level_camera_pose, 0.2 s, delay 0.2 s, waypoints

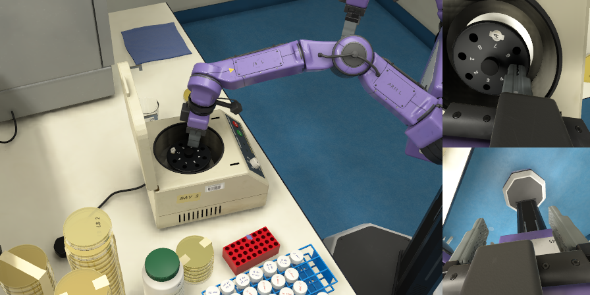R 365 761 1135, 0 100 0, 36 0 93, 94. L -28 998 952, -14 99 1, 10 1 99, 1. Camera 1150, 3 73 68, 100 -4 0
R591690534500600500536500593094 L493750488486599501510501599001

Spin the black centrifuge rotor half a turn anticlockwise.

R591690534500600500537500593094 L488751490486599502510500600006
